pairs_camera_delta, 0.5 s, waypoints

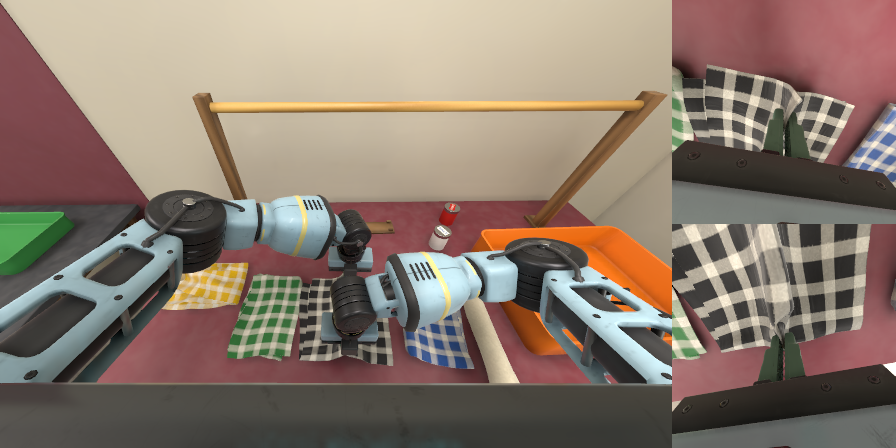R 25 284 528, -1 72 70, 100 2 0, 5. L 38 161 653, 1 71 70, 100 2 -3, 4. Base. Head 0 45. Camera 1430, 0 -71 -70

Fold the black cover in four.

R: position x=+1 y=-12 z=-12 grip=+2 | L: position x=+0 y=-12 z=-12 grip=+2 | base forward=+0 left=+0 turn_left=+0.0
